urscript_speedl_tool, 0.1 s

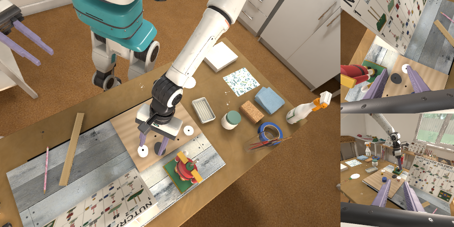R -336 464 392, 80 40 -45, -49 0 -87, 40. L 5 629 166, -12 95 -29, -91 1 42, 60. Base. Camera 801, 10 90 43, 99 -11 0

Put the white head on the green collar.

speedl(in_tool([-0.001, 0.004, -0.004, 0.00, 0.00, 0.00]), a=5) # right
rq_move(175) # right
speedl(in_tool([-0.020, 0.022, 0.051, 0.26, 0.20, -0.63]), a=5) # left
rq_move(136) # left
set_base([0.000, 0.000, 0.00])
